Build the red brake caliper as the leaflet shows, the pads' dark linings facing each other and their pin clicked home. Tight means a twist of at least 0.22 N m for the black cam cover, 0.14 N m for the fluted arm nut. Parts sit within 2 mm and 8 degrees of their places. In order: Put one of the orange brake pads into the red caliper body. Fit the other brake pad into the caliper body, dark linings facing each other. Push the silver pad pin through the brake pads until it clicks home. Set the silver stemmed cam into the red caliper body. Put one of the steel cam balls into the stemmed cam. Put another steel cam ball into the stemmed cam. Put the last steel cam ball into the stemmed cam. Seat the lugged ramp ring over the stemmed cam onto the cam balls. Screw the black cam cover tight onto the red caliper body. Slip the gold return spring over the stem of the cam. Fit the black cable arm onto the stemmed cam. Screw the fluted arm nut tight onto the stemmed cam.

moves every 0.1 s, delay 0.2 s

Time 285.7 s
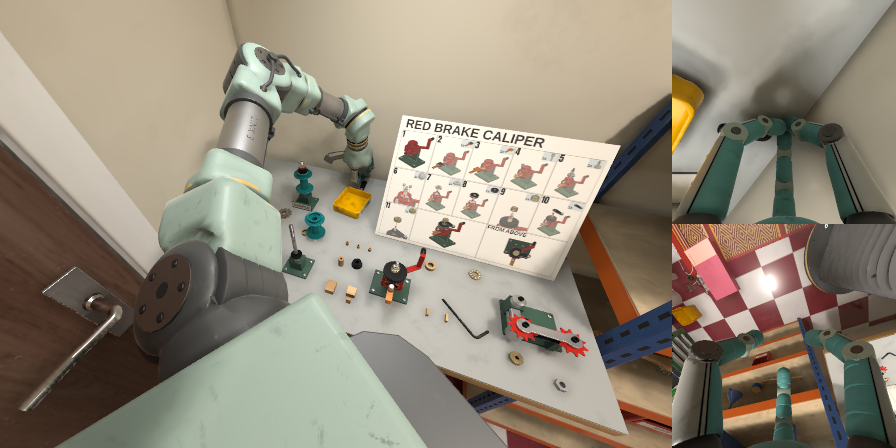C546 R615568199500600500466500594055t500465647i530518647m469518647e609539136 L520623424511595529434485574000t500509646i505497641m492496645e467534366 E555546

Li498501500
Lm502500500
Lt500503501i498501500m501500500
Lm501500500
Li498501500m501500500
Lm502500500
Lm503500500
L497499500i499500500m503499500
L498494500
L500491497t500501501i499500501m503499500
L504490493
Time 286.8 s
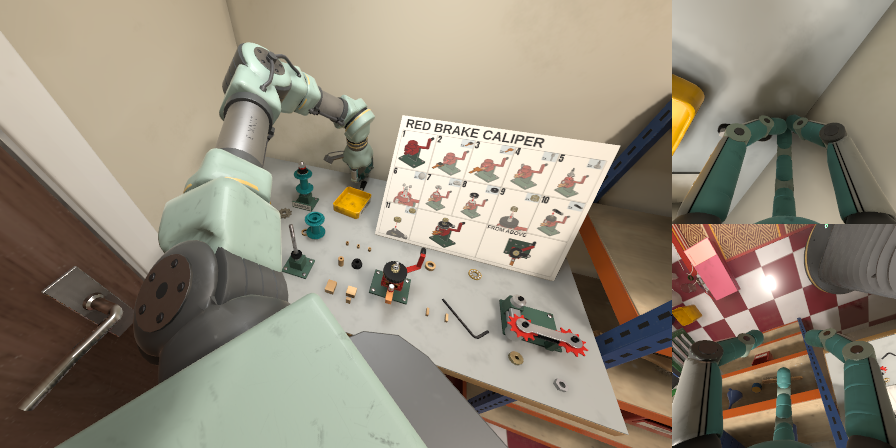C546 R615568199500600500466500594055t500465647i530518647m469518647e610539136 L520623424511595529434485574002t500512648i505497643m492496647e467534366 E555546

L508491488
L511494484i500500501
L513496482i500499501
L513498482i500499501
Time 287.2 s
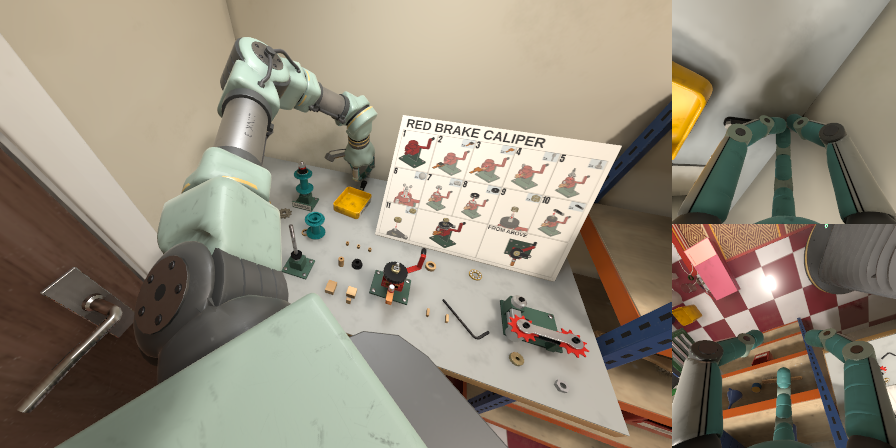C546 R615568199500600500466500594055t500465647i530518647m469518647e610539136 L522621422510595529434485574003t500512648i506497645m493495648e467532365 E555546

L511498485i500499501
Li500499501
L503498494
hold
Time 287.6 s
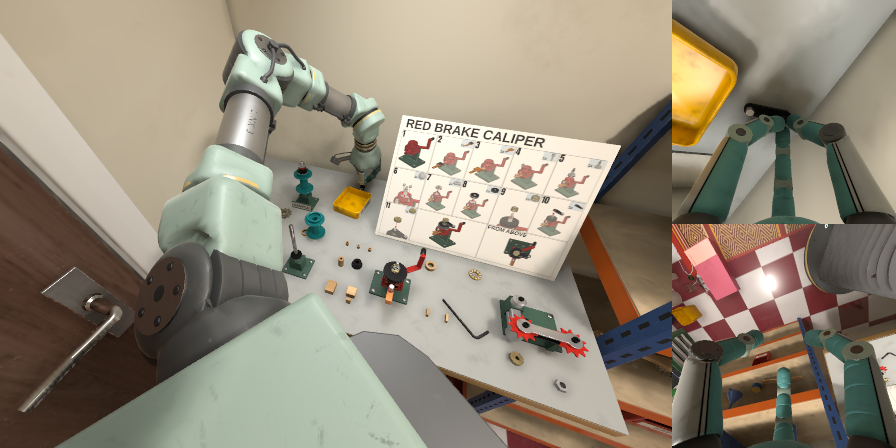C546 R615568199500600500466500594055t500465647i530518647m469518647e609539136 L526620417510595529434485574004t500512648i507496647m493494648e469530365 E555546

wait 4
L499500499
L500502499
L500504498
L500505498
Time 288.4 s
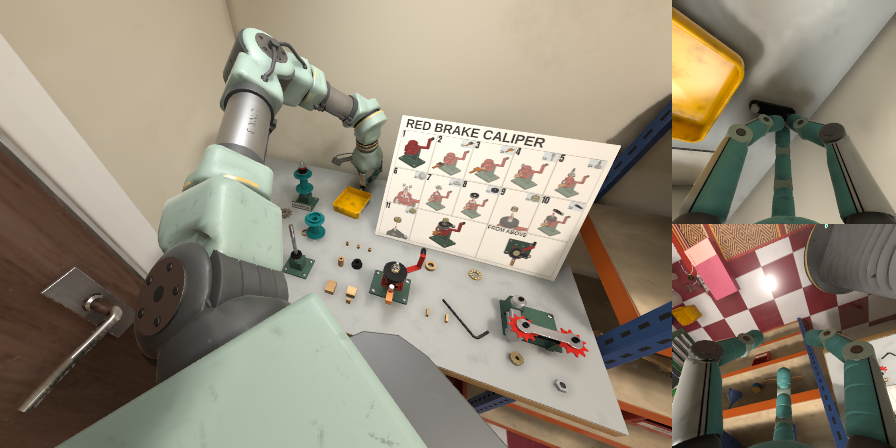C546 R615568199500600500466500594055t500465647i530518647m469518647e609539136 L526620417510595529434485574004t500512648i508496647m493494648e469529365 E555546

L497504499
L493503500i500499500
L489502501
L487502502t500501500
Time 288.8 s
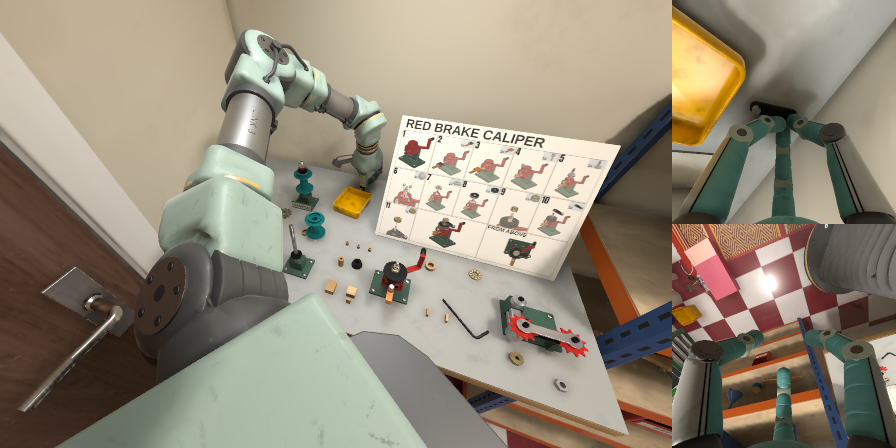C546 R615568199500600500466500594055t500465647i530518647m469518647e609539136 L526621416511595529434485574002t500512648i506497646m493495648e469530365 E555546

L486502502
L486502502i501499501
hold
Li501499501
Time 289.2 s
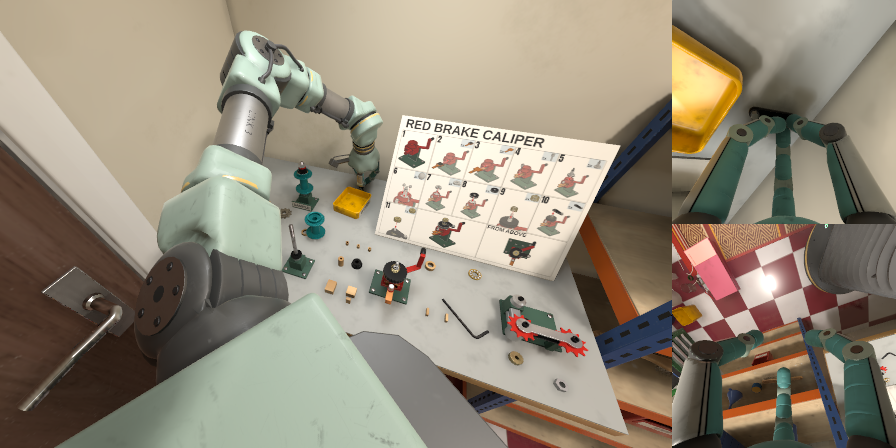C546 R615568199500600500466500594055t500465647i530518647m469518647e610539136 L523622417511595529434485574003t500513648i505497645m493494648e466530365 E555546

hold
L497501499
Lt500501501
hold
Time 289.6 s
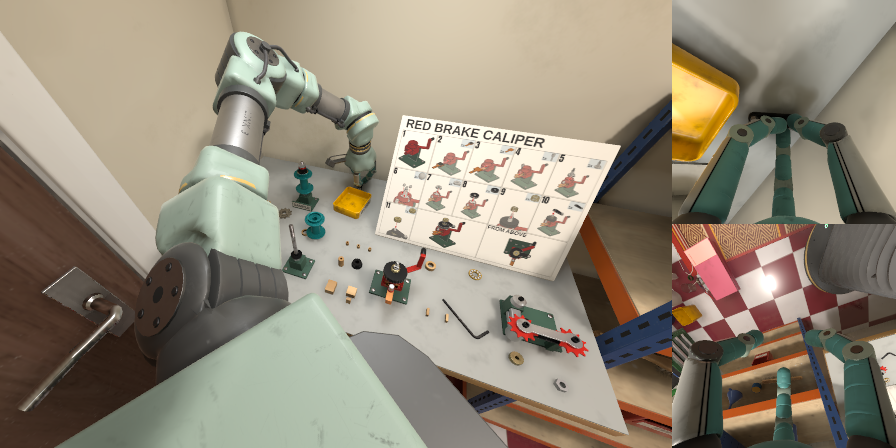C546 R615568199500600500466500594055t500465647i530518647m469518647e610539136 L522622418511595529434485574003t500513648i505498645m492494648e465531365 E555546

Li501499501
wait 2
L499497499
L500493498499502501500
L504491496498508504500
L508490494496515507500
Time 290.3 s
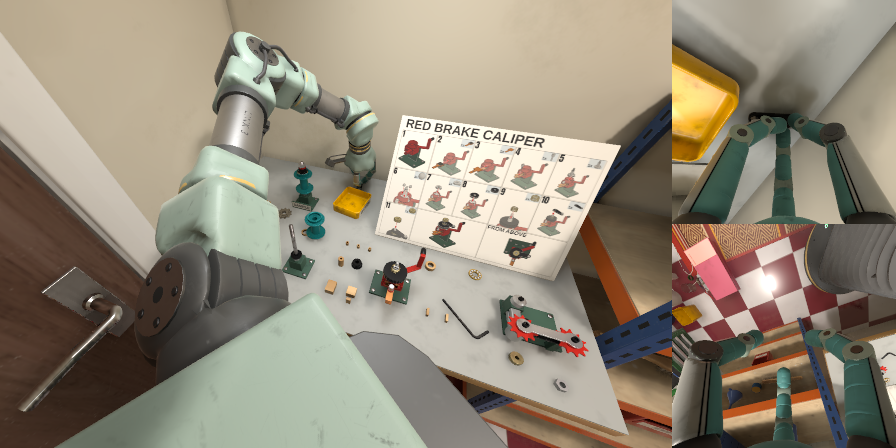C546 R615568199500600500466500594055t500465647i530518647m469518647e610539136 L521622418511595529434485574004t500514649i505498645m492494648e465531365 E555546

L512492492493522510500
L514495491491527512500
L514499492491526511500
L511502493493521509500
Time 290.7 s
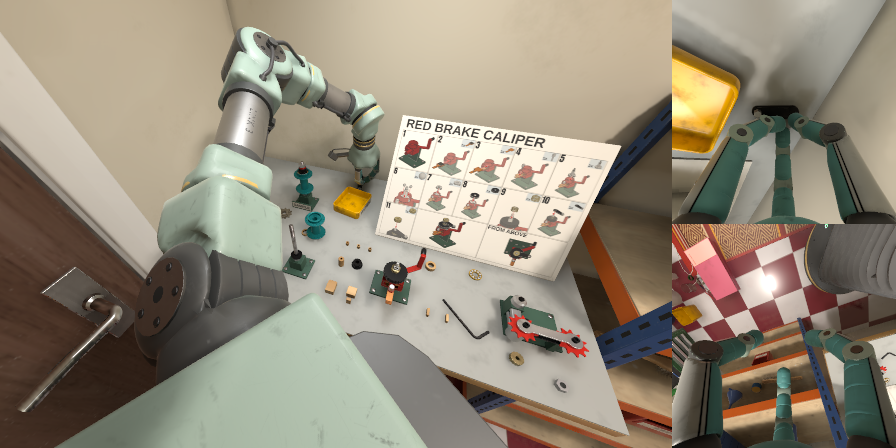C546 R615568199500600500466500594055t500465647i530518647m469518647e610539136 L524619416507597522452484586004t500514649i507497646m493494648e471529365 E555546

L506505495495514505500
L501506497
L498505499
L496504500
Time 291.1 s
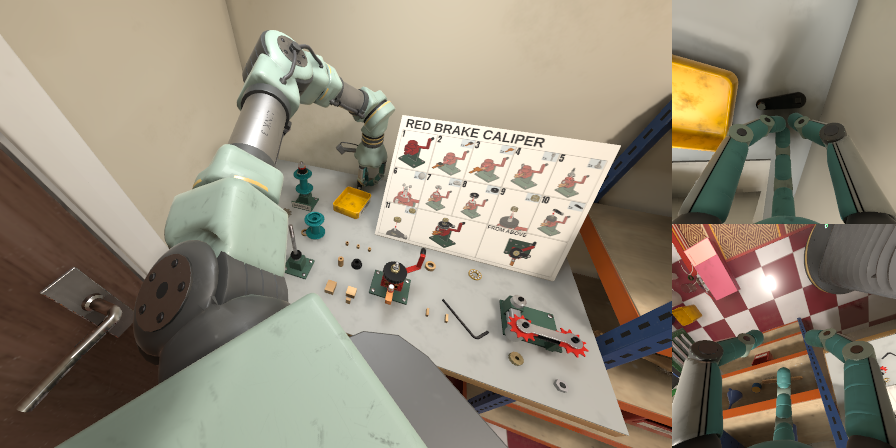C546 R615568199500600500466500594055t500465647i530518647m469518647e609539136 L527621414502599514469487594004t500514649i507497646m493494648e476530365 E555546

L493502501500499500500
L491500502500497500500
L487499503500496500500
L484499503500494500500
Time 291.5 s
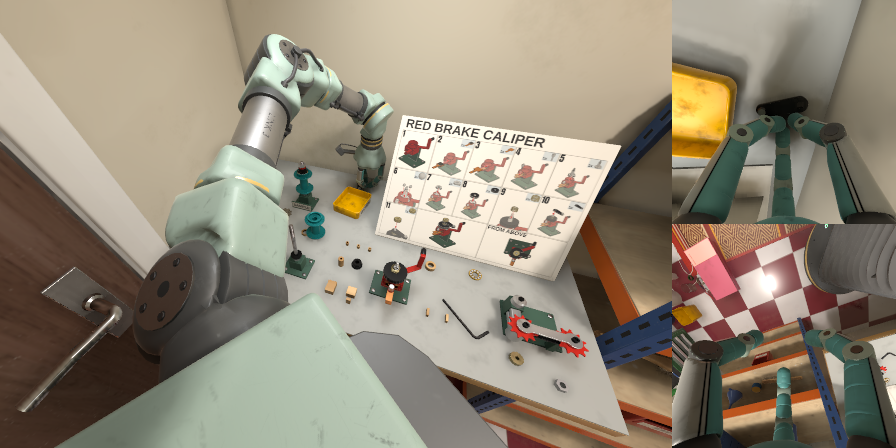C546 R615568199500600500466500594055t500465647i530518647m469518647e609539136 L526622414502599514470488595004t500514649i507497646m493494648e477531365 E555546

L483499504500494500500
L482499504500493500500e490504501
L482499504500493500500
L482499504500493500500
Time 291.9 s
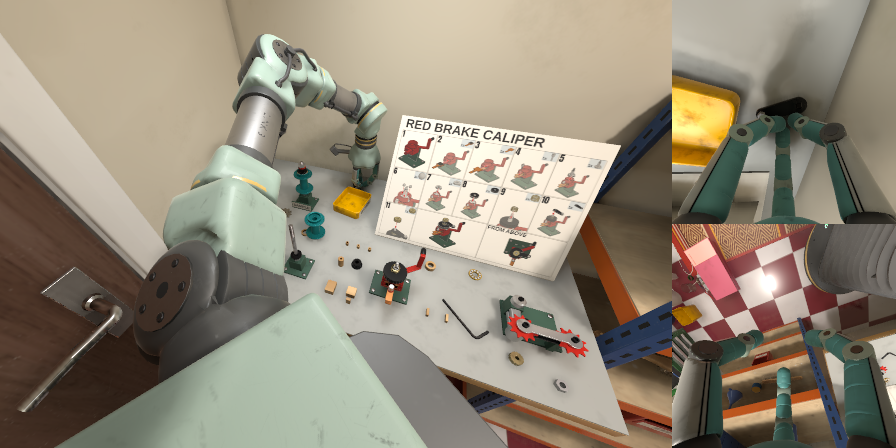C546 R615568199500600500466500594055t500465647i530518647m469518647e609539136 L521622416501599514464488593004t500514649i507497646m493494648e473532365 E555546

L482499504500493500500
L483499504501493500500
L488499503
hold
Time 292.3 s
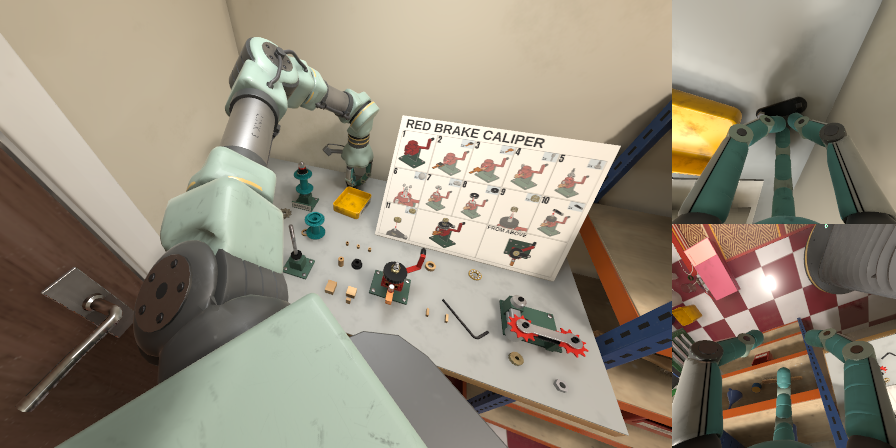C546 R615568199500600500466500594055t500465647i530518647m469518647e609539136 L516622417500599514457488589004t500514649i507497646m493494648e469532365 E555546

L497499500500499500500
hold
hold
hold
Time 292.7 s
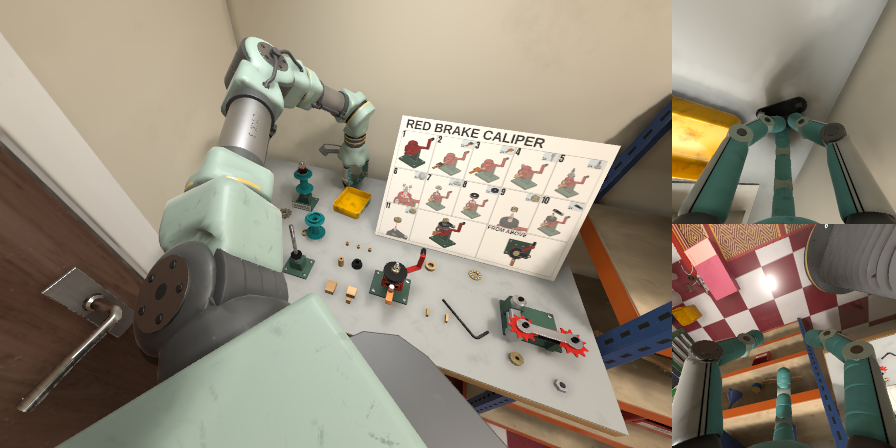C546 R615568199500600500466500594055t500465647i530518647m469518647e610539136 L514622418500599514455487588004t500514649i507497646m493494648e468532365 E555546

hold
L495499497500498500500
L491499495500496500500
L488499493500495500500
L486499493500494500500m502500499
L486499493500495500500
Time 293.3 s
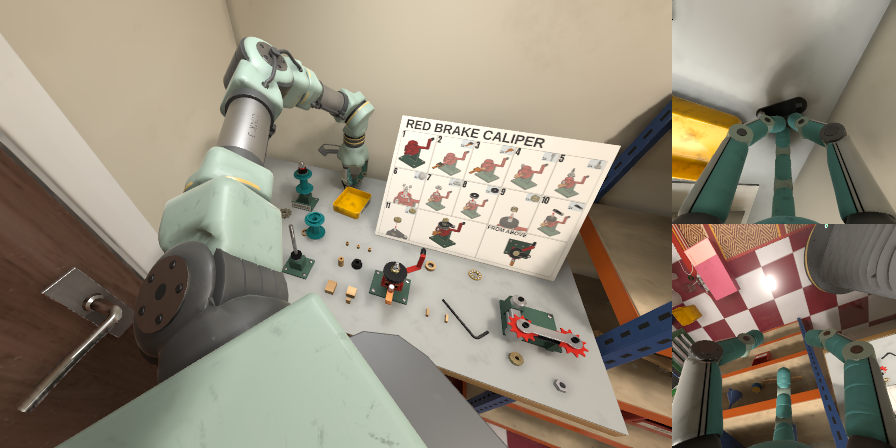C546 R615568199500600500466500594055t500465647i530518647m469518647e609539136 L513622417500599514453488587004t500514649i507497646m493494648e466532365 E555546

L486499493500494500500
L486499492500494500500
L487499492500494500500
L486499492500494500500m503500500
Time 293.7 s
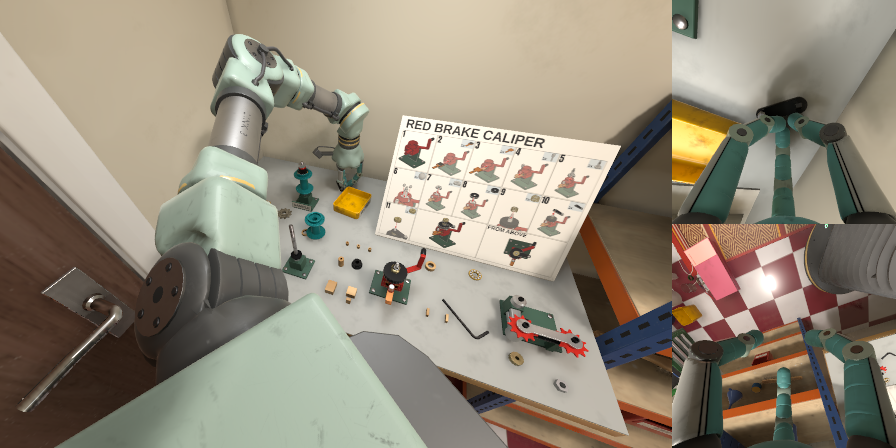C546 R615568199500600500466500594055t500465647i530518647m469518647e610539136 L509622416499599514448488585004t500514649i506497646m493494648e463531365 E555546

L487499493500495500500
L490499495
L494500497500498501500
L497500498m502500499
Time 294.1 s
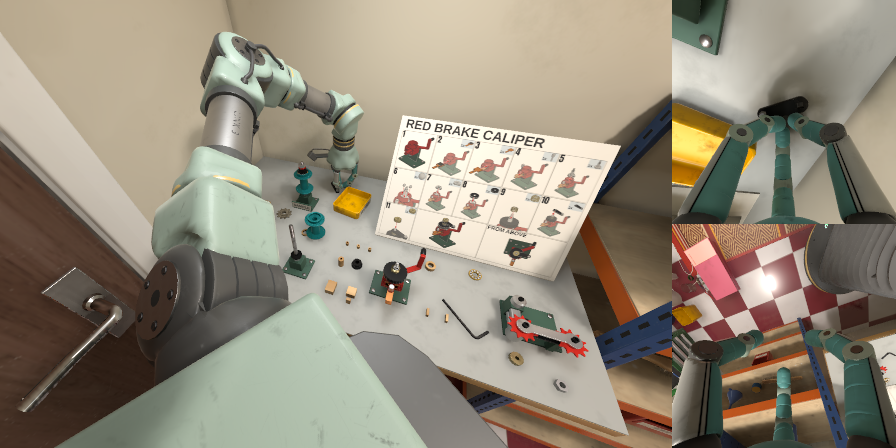C546 R615568199500600500466500594055t500465647i530518647m469518647e610539136 L505622413498599514443488581004t500514649i507497646m493494648e458530364 E555546

hold
hold
hold
hold
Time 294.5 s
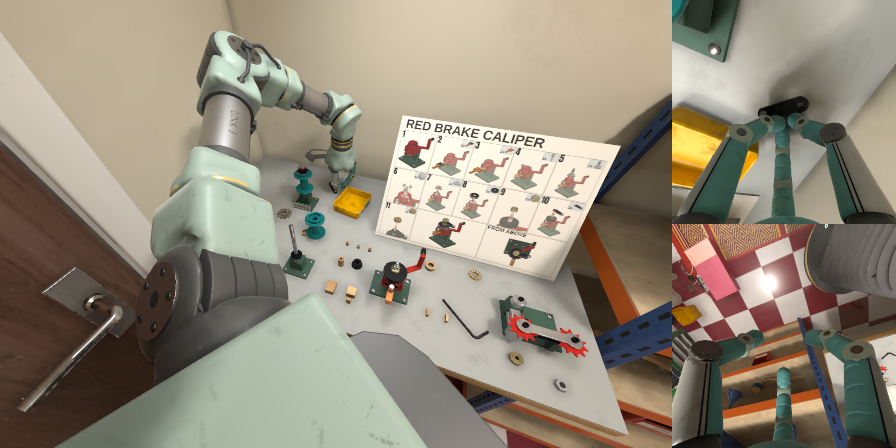C546 R615568199500600500466500594055t500465647i530518647m469518647e609539136 L504622413497599514442487580004t500514649i507497646m493494648e458530364 E555546

L499495499t500504493i512492487m485494482
L500490499499498499500t500506485i513491487m482492480
L499484500498490498500t500508486i514491492m485493486
L497482502497479496500t500507492i507496496m494497498
L494482504494463495500t500503497e502500500
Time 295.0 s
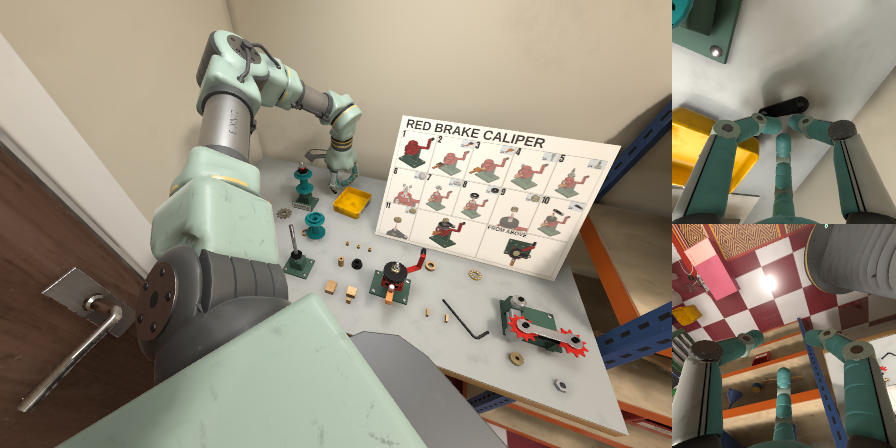C546 R615568199500600500466500594055t500465647i530518647m469518647e610539136 L504621413498599513441488580021t500518638i515491635m482490631e458529363 E555546

L491484505492450494500t500501497m501501502e503504502
L490487506492441495500t500501499
L490491506493436496500m501500501
L491495505495435497500
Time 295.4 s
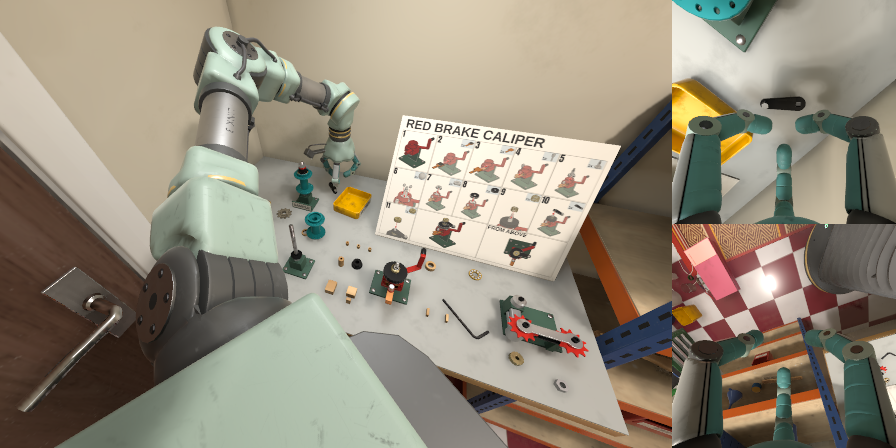C546 R615568199500600500466500594055t500465647i530518647m469518647e610539136 L503617414499600508419494558030t500522633i520489632m479488632e458529363 E555546

L491498504497434498500
L492500504499435499500
L493501504500438500500e503504501
L494502503500447500500e504504502
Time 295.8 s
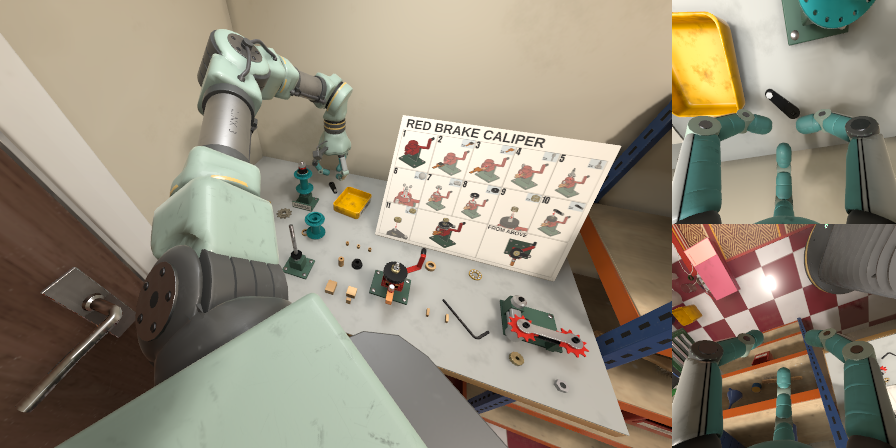C546 R615568199500600500466500594055t500465647i530518647m469518647e610539136 L499615416500600500401500484030t500523633i520489632m480488633e459530363 E555546

L495502502500457500500e502504501
L496501501500472500500
hold
hold
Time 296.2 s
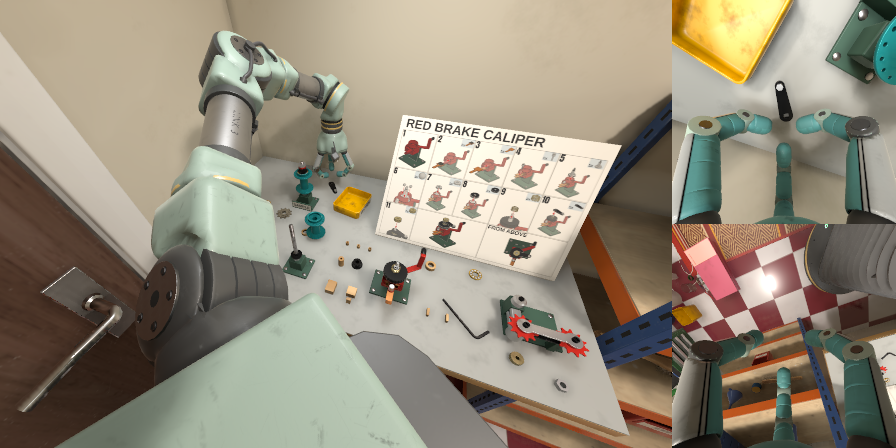C546 R615568199500600500466500594055t500465647i530518647m469518647e610539136 L498616417500600500425500433030t500523633i520489632m480488633e459530364 E555546

hold
hold
hold
hold
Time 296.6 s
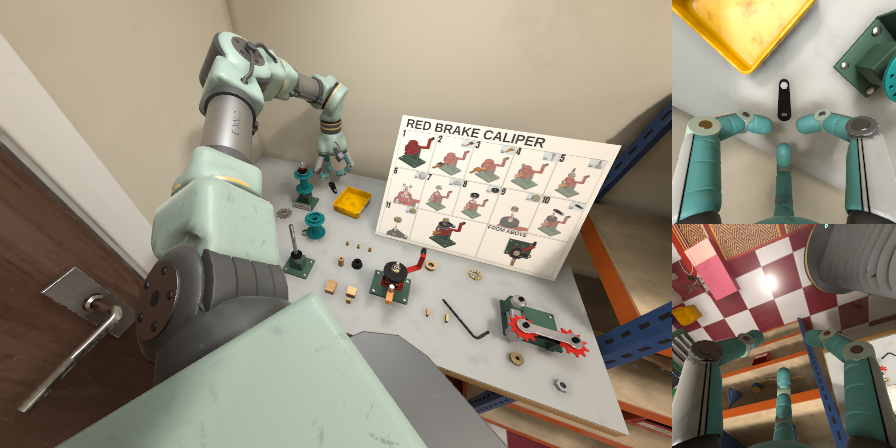C546 R615568199500600500466500594055t500465647i530518647m469518647e610539136 L497616417500600500431500427030t500523633i520489632m480488633e459530364 E555546

hold
hold
L500498498
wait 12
L499506498
L499515498500499500500
L498522498
L499524498
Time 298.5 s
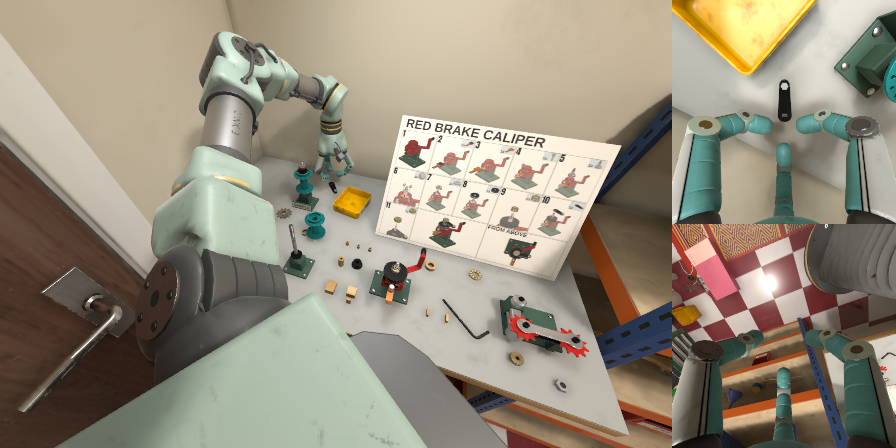C546 R615568199500600500466500594055t500465647i530518647m469518647e610539136 L498618417500600500431500427030t500523633i520489632m480488633e460531364 E555546

L499521499
L499517499
L499510499
hold
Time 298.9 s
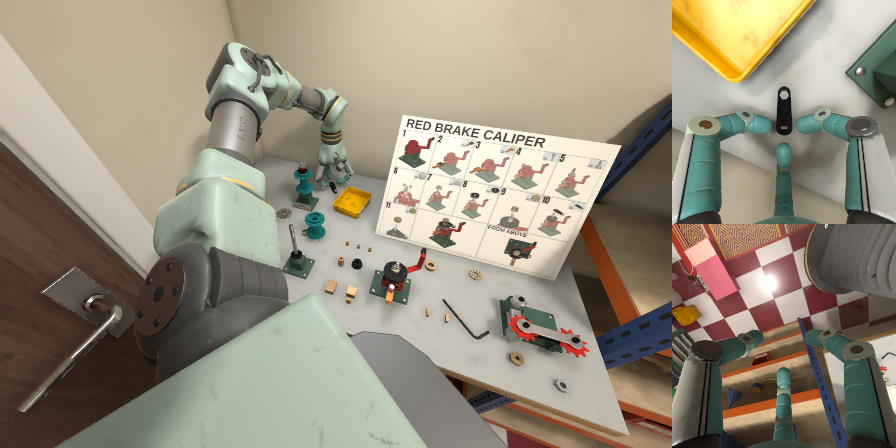C546 R615568199500600500466500594055t500465647i530518647m469518647e610539136 L497625417500600500432499427030t500523633i520489632m480488633e461535365 E555546

hold
hold
hold
Lt500495500i496502500m504503500
hold
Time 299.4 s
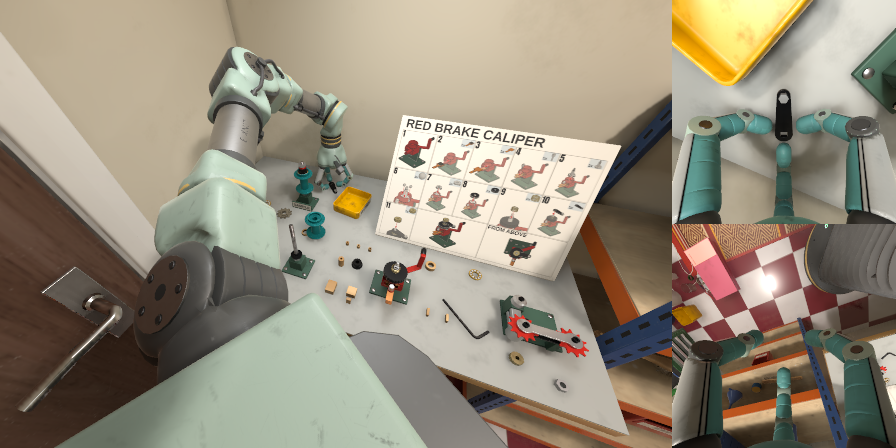C546 R615568199500600500466500594055t500465647i530518647m469518647e610539136 L497626417500600500432500427030t500523633i520489632m480488633e461535365 E555546

Lt500495500i496502500m504503500
Lt500499500i498501500m501501500
Lt500499499i497501499m503501499
Lt500498498i496502497m504502497
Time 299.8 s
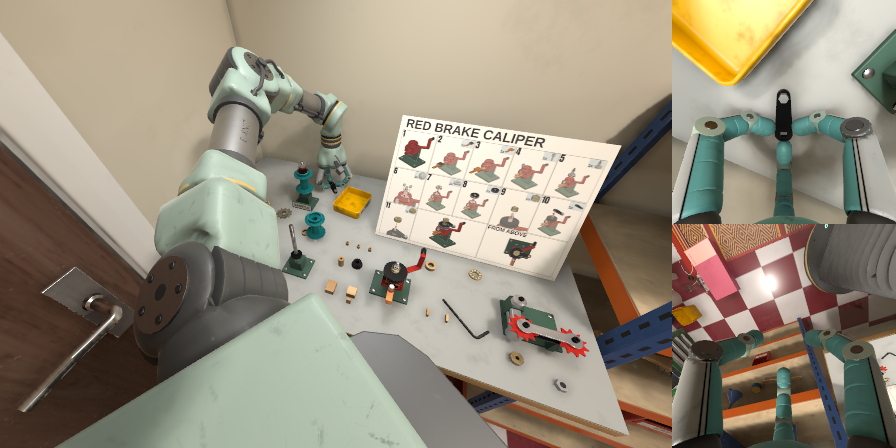C546 R615568199500600500466500594055t500465647i530518647m469518647e610539136 L497627417500600500432500427021t500518633i516491632m484491632e461535365 E555546

hold
Lt500497499i496503498m504502498
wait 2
L499492499t500497498
L499484498
L500472498501502499500
L500461495501505499500
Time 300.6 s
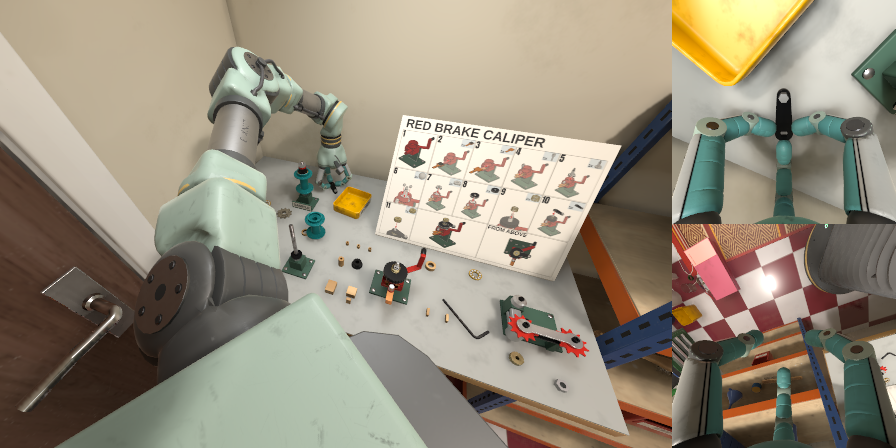C546 R615568199500600500466500594055t500465647i530518647m469518647e610539136 L497626417500600500432500427019t500518632i515490632m486492631e461535365 E555546

L503449489500511500500i496504497m502502499
L505441482500516500500e486470489
L510439471500521501500
L513442462500524500500
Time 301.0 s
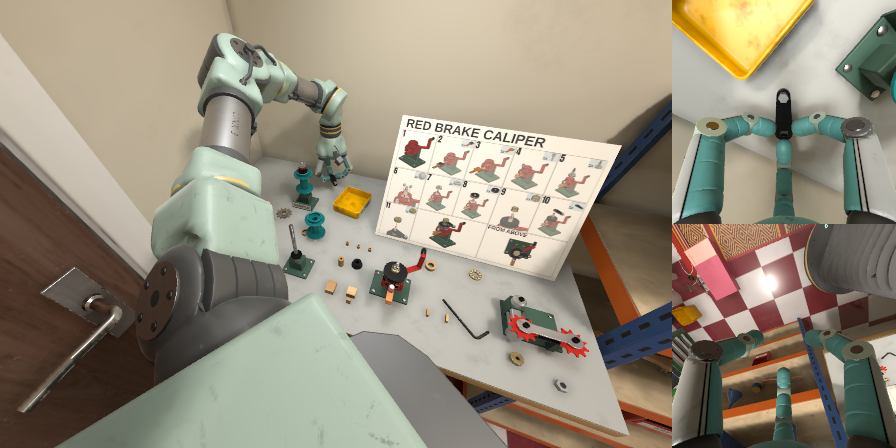C546 R615568199500600500466500594055t500465647i530518647m469518647e610539136 L498617416501600500429501430019t500518632i515490632m486492631e458530363 E555546

L515448453500526501500
L517454447500527500500
L519460442500527501500i497505497m502501500
L520464440500527500500
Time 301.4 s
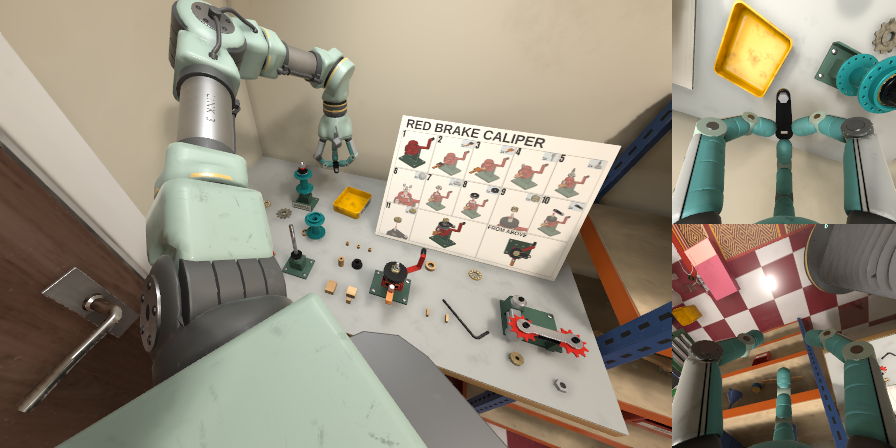C546 R615568199500600500466500594055t500465647i530518647m469518647e610539136 L501599406501600501414501449019t500518632i515491632m486492632e452519359 E555546

L521467439499526500500
L520470440499523500500e497479487
L518476445499519500500e500483490
L515481452500515500500e502487492
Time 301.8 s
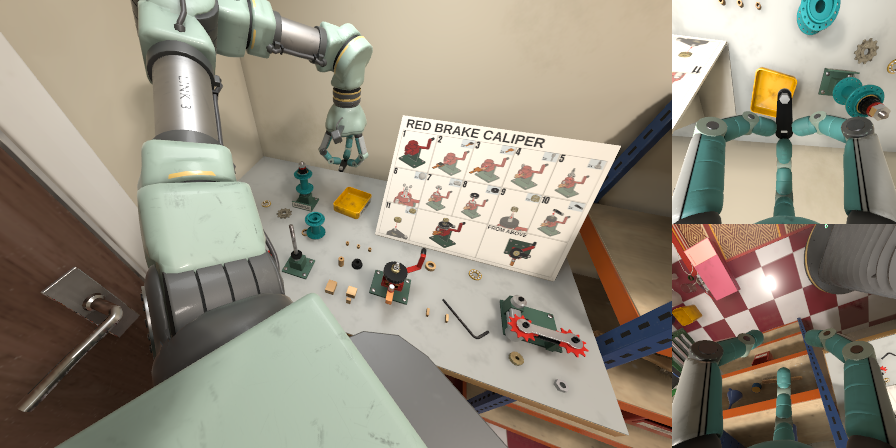C546 R615568199500600500466500594055t500465647i530518647m469518647e610539136 L508587388500600501403501476019t500519632i516491632m486492632e448510353 E555546

L510489467
L505494482500505500500
hold
L500499498499501500500
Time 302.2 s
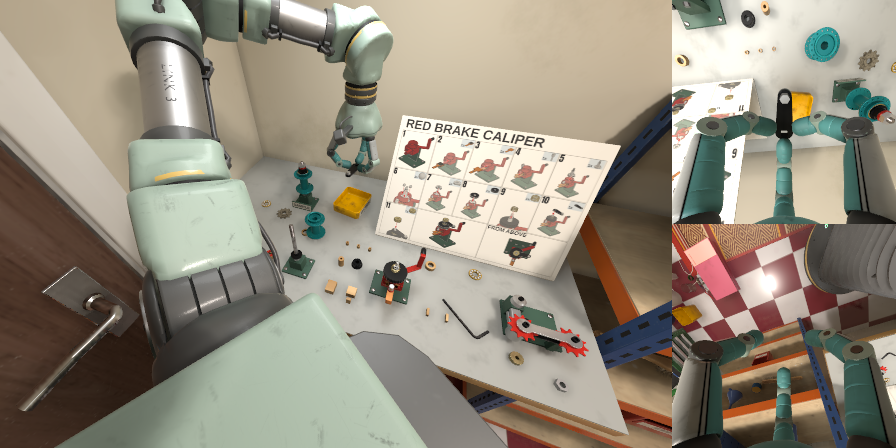C546 R615568199500600500466500594055t500465647i530518647m469518647e610539136 L513580372500600501400500495019t500519632i516491632m486492632e448505350 E555546

hold
hold
hold
L499498499m500501499 B499496500
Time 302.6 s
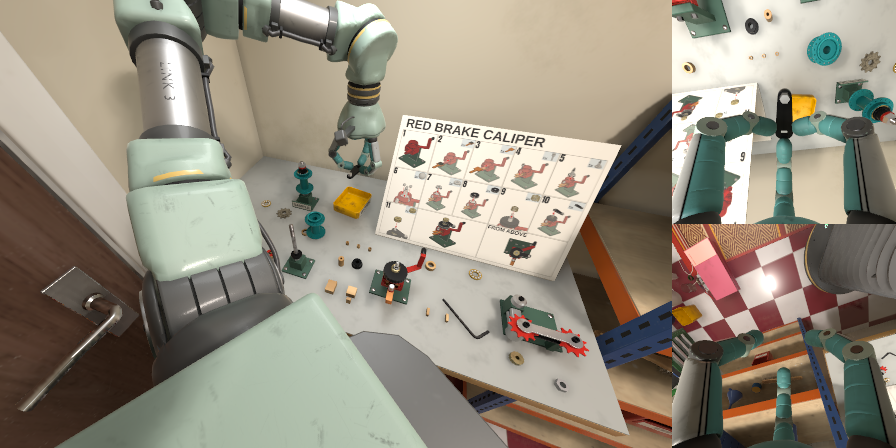C546 R615568199500600500466500594055t500465647i530518647m469518647e610539136 L514580371500600500400500496019t500519632i516491632m486492632e448505350 E555546

B495486500
B489472500
B484458500
B480447499
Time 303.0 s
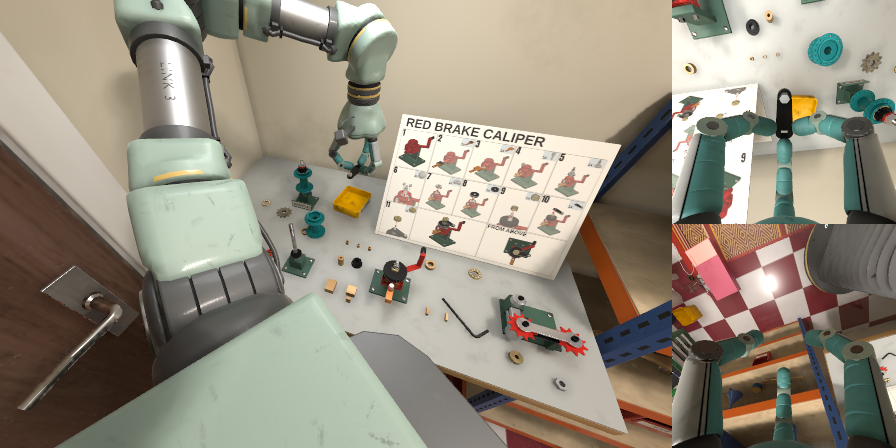C546 R615567198500600499466501594055t500465647i530518647m469518647e610539132 L514581370500600499400500496019t500519632i516491632m486493632e449505346 E555546

B479442499
B478443499
B481451500
B485462500
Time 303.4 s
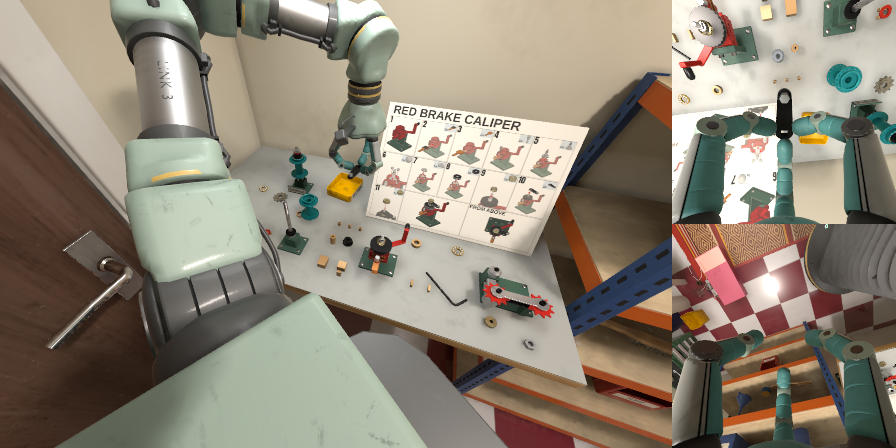C546 R614568196500600500466500594055t500465647i530518647m469518647e608540128 L513580369500600500400500496019t500519632i516491632m486493632e447504343 E555546

B492477500
hold
hold
L499501501
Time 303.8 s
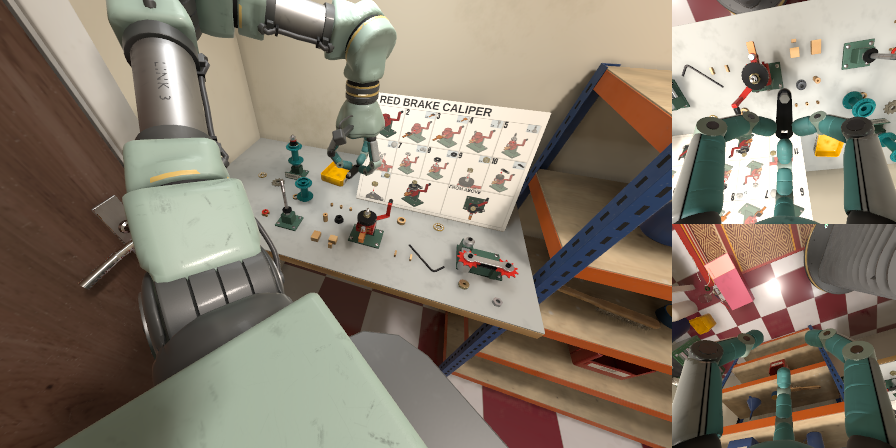C546 R614567198500600500466500594055t500465647i530518647m469518647e608540135 L513579370500600500400500496019t500519632i516491632m486493632e446505349 E555546

hold
hold
hold
Lm500500501
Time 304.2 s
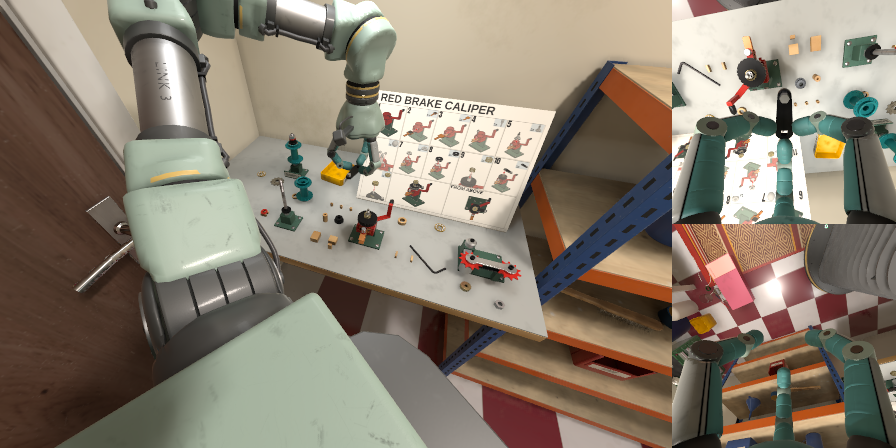C546 R614567197500600499466501594055t500465647i530518647m469518647e608540130 L513581369500600499400500496019t500519632i516491632m486493632e446504345 E555546

hold
Li497503497m503500498
Lt500498499i498502498m501500499
hold
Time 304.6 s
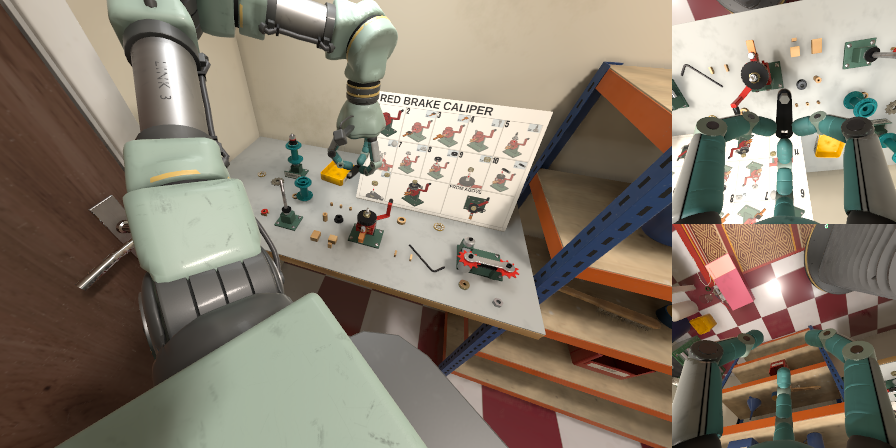C546 R614567197500600500466500594055t500465647i530518647m469518647e608540132 L513580369500600500400500496019t500519632i516491632m486493632e446504347 E555546

hold
Li497503498
L499500498500501500500
L500499496500516500500t500497498
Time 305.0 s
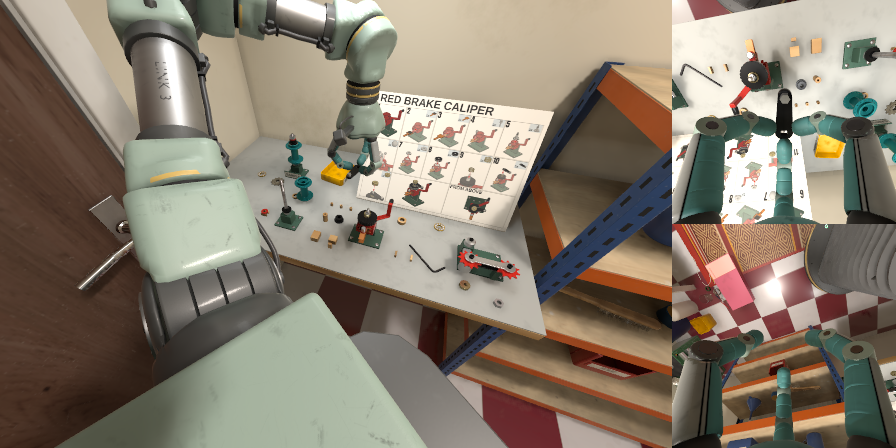C546 R614567197500600500466500594055t500465647i530518647m469518647e608540132 L513580369500600500400500496019t500518632i516491632m486493632e446504347 E555546

L501498493500535500500
L503498490500552500500
L503499488500561500500m501501499
L503501488500564500500i496504497
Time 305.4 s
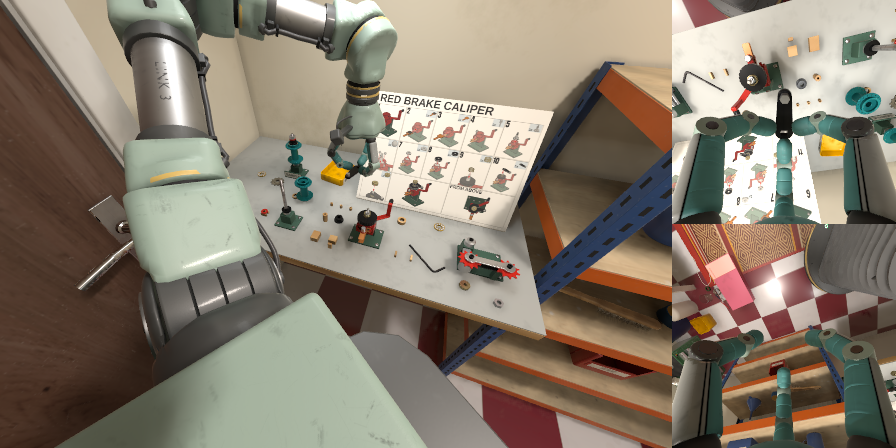C546 R614567197500600500466500594055t500465647i530518647m469518647e608540131 L513580368500600500401500516019t500518632i516491632m486493632e447504346 E555546

L503502489500565500500m502501499
L503503490501565500500t500496498e507506506
L503503490501565500500
L503503491500565500500
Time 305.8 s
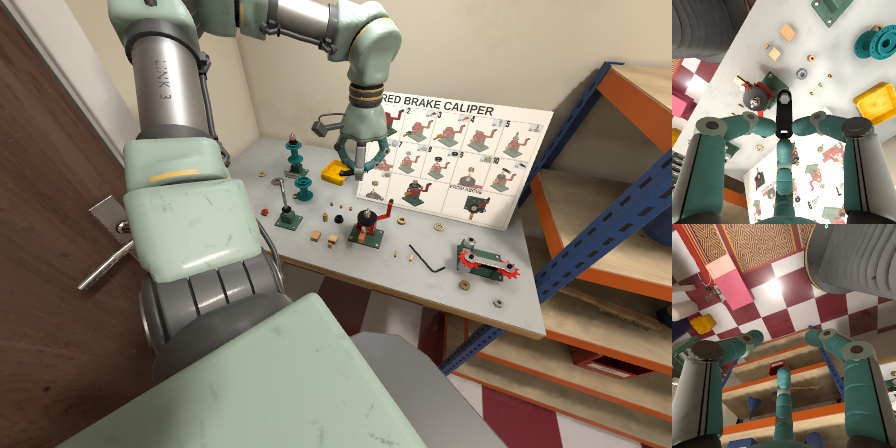C546 R614567197500600500466500594055t500465647i530518647m469518647e608540132 L514580365500600500433500575019t500518632i516491632m486493632e447504347 E555546

L502503491500565500500
L502503491500565500500
L502503491500566500500
L502503491500566500500
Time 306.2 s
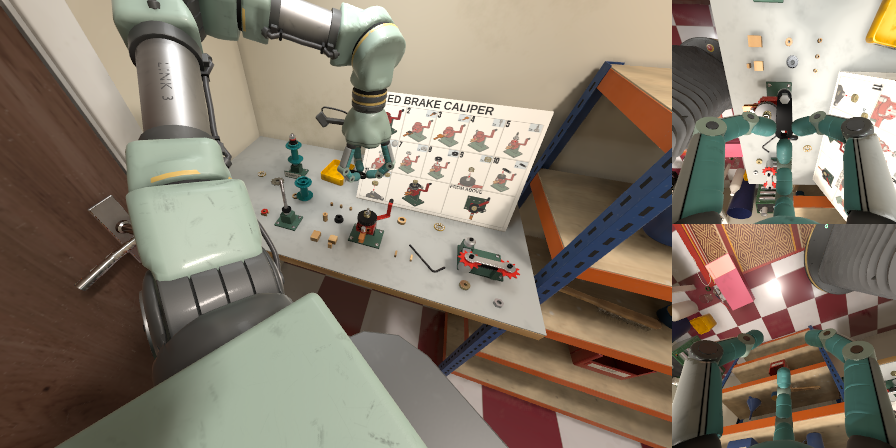C546 R614567197500600500466500594055t500465647i530518647m469518647e608540132 L515582363500600500497500600019t500518632i516491632m486493632e448505347 E555546

L502503491500566500500e507506506
L502503491500565500500
L502503492500565500500m501502499
L502504492500565500500
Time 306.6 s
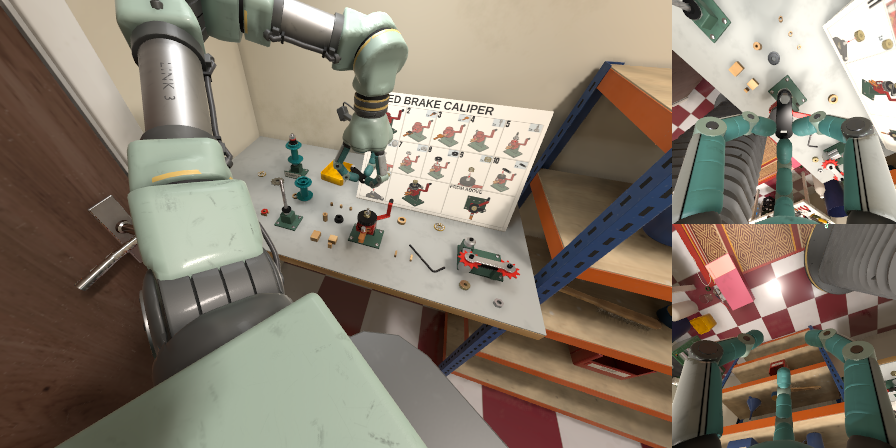C546 R614567197500600500466500594055t500465647i530518647m469518647e608540132 L516583361500600500563500577019t500518632i516491632m486493632e448505348 E555546

L502504491500565500500
L502504491500565500500
L503503491500565499500
L503504491500565499500
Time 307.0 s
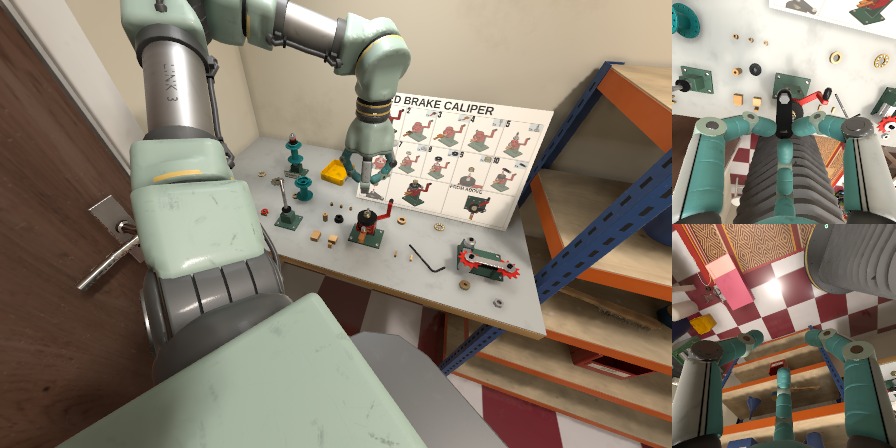C546 R614567197500600500466500594055t500465647i530518647m469518647e608540132 L517584359500600500596500527019t500518632i516491632m486493632e449506348 E555546

L502504491500566500500e507506506
L502505491500566500500
L502506491500566500500
L503507491500565500500
